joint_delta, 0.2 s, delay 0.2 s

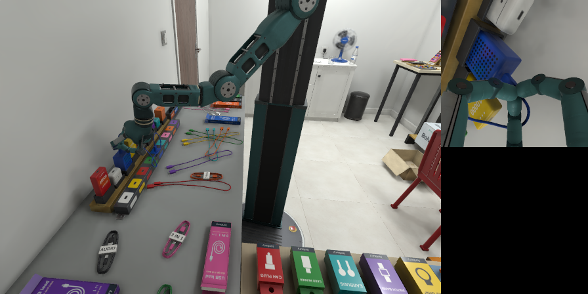R joints 55 37 59 -6 -90 23, 377 -534 134, 11 -74 -66, 18 -64 75, 1, tips 0 -5 134, 9 5 136, -9 5 137. Torso joints 811. Base. Camera 958 8 580, -82 -23 -53, -28 96 1

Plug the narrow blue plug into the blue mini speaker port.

R500497507499492500515t500489503i505503500m495503500
